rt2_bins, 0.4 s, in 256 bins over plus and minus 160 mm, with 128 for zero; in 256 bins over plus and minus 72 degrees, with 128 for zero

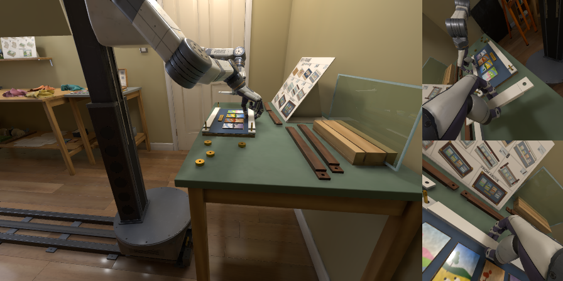R 528 -65 832, 0 1 -100, 98 -22 0, 21, tips 15 29 124, 23 65 125, 7 64 125, -10 43 56, -22 42 51. L 507 225 893, 0 0 -100, 24 97 0, 22, tips 15 -28 124, 24 -64 126, 7 -65 125, -10 -43 56, -22 -42 51. Base. Camera 299 -889 1078, 5 92 -40, 100 -6 -3

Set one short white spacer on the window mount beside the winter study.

0 129 128 128 128 128 128 239 128 121 130 129 131 128 128 132 130 128 128 128 128 128 128 125 116 128 128 128 128 237 128 128 128 128 128 128 128 128 128 128 128 128 128 128 128 128 128 128
